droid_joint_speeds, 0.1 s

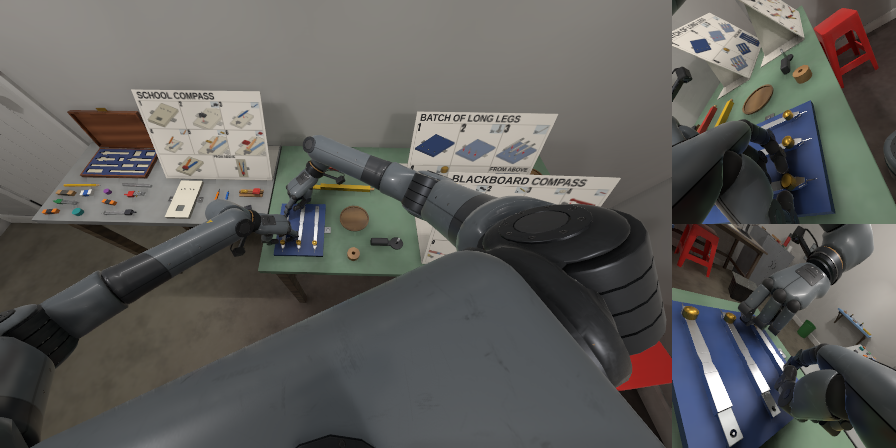R joints 39 27 -41 62 92 -69 -82, 565 -88 21, -2 14 -99, -14 98 14, 0, tips 35 77 94, 30 110 121, 6 40 65, -13 38 59. L joints 44 42 -74 99 77 -44 -37, 458 13 23, 0 3 -100, 4 100 3, 9, tips 17 -28 108, 26 -64 109, 6 -43 75, -13 -40 66. Torso joints 739. Base. Head -24 61. Camera 109 -26 695, 44 -19 -88, -40 -92 0

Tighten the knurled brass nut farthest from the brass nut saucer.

[0.00, -0.02, 0.00, -0.05, 0.00, 0.01, -0.04, 1.00, 0.000, 0.000, 0.000, 0.000, 0.000, 0.000, 0.000, 0.000, 0.000, 0.000, 0.000, 0.000, -1.05, -0.16, 0.56, 0.29, -2.39, -0.21, 2.54, 0.91, 0.000, 0.000, 0.000, 0.000, 0.000, 0.000, 0.000, 0.000, 0.000, 0.000, 0.000, 0.000, 0.012, 0.000, 0.000, 0.00, 0.00, 0.00]
